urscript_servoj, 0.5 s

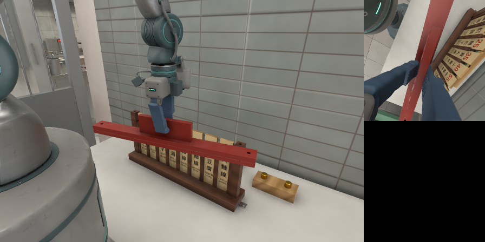R joints -5 20 139 0 21 64, 382 29 280, 1 0 -100, 86 51 1, 13. Torso joints 310. Base. Camera 102 -425 534, 54 74 -40, 80 -60 0
servoj([-0.0829, 0.3508, 2.4199, -0.0010, 0.3609, 1.1217])
rq_move(217)
set_torso([0.310])
set_base([0.000, 0.000, 0.0000])

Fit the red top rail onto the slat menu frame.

servoj([-0.1783, 0.3691, 2.2308, 0.0202, 0.5374, 0.4733])
rq_move(255)
set_base([0.000, 0.000, 0.0001])
